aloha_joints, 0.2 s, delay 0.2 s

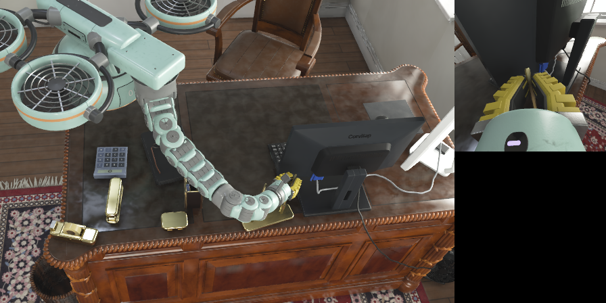R joints 33 25 -12 4 70 -32 -94, 737 113 171, 9 97 -24, 99 -8 6, 4. Torso joints 519. Camera 1015 -814 1503, -31 53 -79, 80 59 8
[0.575, 0.429, -0.202, 0.067, 1.221, -0.553, -1.647, 0.05, 0.519]

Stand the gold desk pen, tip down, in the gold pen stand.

[0.558, 0.439, -0.186, 0.055, 1.235, -0.554, -1.669, 0.00, 0.519]
